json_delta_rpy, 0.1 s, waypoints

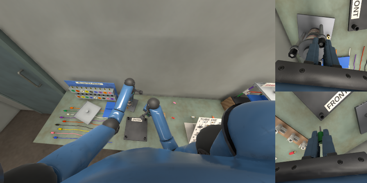R 377 -156 175, 9 2 -100, 73 68 8, 13. L 555 -40 172, 0 0 -100, -83 55 0, 16. Base. Camera 104 -13 901, 58 -11 -81, -19 -98 0

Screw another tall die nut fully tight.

{"right": {"position": {"x": -0.9, "y": -0.7, "z": 0.5}, "rotation": {"roll": -0.1, "pitch": 0.2, "yaw": 0.8}, "grip": 0.00}, "left": {"position": {"x": -2.2, "y": 0.2, "z": 0.3}, "rotation": {"roll": 0.0, "pitch": 0.0, "yaw": -41.4}, "grip": 0.07}, "base": {"forward": -0.3, "left": -0.3, "turn_left": 0.0}}
